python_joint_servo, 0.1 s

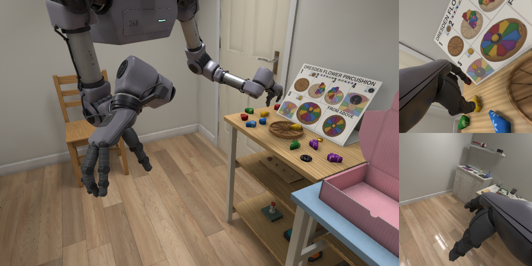R joints -11 -8 130 -50 -93 81, 340 -371 255, 34 -11 -93, -6 -99 10, 96, tips 15 -12 123, 26 105 124, 5 106 125, -16 106 122, -40 102 103. L joints -15 31 93 -24 -84 79, 306 595 110, -22 31 -92, -30 -92 -24, 29, tips 14 -16 124, 23 -76 126, 5 -43 74, -11 -40 66, -27 -38 59. Torso joints 741. Base. Camera 706 -634 566, -51 73 -45, 83 56 -1
right.servo_j([-0.190, -0.138, 2.266, -0.879, -1.632, 1.416])
right.gripper.move(0.096)
right.move_thumb(0.015, -0.012, 0.123)
right.move_index(0.026, 0.105, 0.124)
right.move_middle(0.005, 0.106, 0.125)
right.move_ring(-0.016, 0.106, 0.122)
right.move_little(-0.040, 0.102, 0.103)
left.servo_j([-0.255, 0.536, 1.627, -0.412, -1.465, 1.371])
left.gripper.move(0.029)
left.move_thumb(0.014, -0.016, 0.124)
left.move_index(0.023, -0.076, 0.126)
left.move_middle(0.005, -0.043, 0.074)
left.move_ring(-0.011, -0.040, 0.066)
left.move_little(-0.027, -0.038, 0.059)
torso.move(0.741)
base.move(0.000, 0.000, 0.000)

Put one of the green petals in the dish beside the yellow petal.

right.servo_j([-0.190, -0.139, 2.265, -0.882, -1.629, 1.416])
left.servo_j([-0.509, 0.671, 1.707, -0.339, -1.307, 1.505])
left.move_middle(0.005, -0.044, 0.074)
